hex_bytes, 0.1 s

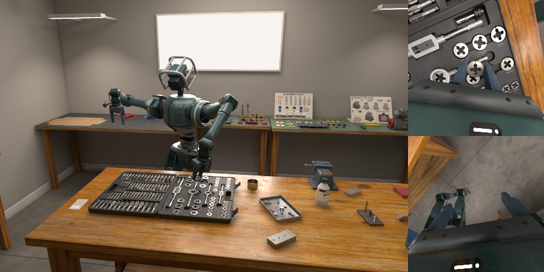R -623 515 2050, 1 100 0, -79 1 61, 110. L -42 684 1480, -24 95 22, 69 0 72, 36. Base. Camera 756, 0 29 96, 100 1 0

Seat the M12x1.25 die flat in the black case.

8008008008008008000007FC85C8057BF7FA8C7C20800800800
